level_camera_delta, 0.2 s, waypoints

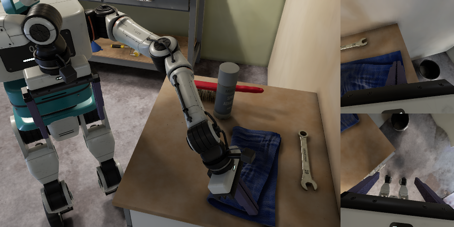R -237 516 522, 0 100 0, -89 0 -46, 128. L 214 706 398, 54 81 -22, -37 -1 -93, 3. Camera 1620, 0 68 73, 100 0 0

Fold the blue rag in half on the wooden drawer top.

R500500500 L504479498489499506498
